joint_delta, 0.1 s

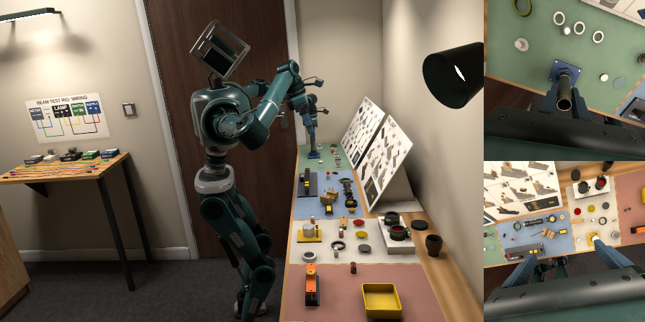R joints 101 74 -65 128 -80 109 -118, 355 -308 362, 28 -4 -96, -14 -99 0, 110. L joints 91 61 -106 95 -91 75 -148, 466 349 107, 0 1 -100, -3 -100 -1, 25. Torso joints 441. Base. Camera 155 -1592 723, -4 94 -34, 99 0 -14

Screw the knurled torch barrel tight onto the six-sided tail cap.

L500500500500500500500510 B500500500
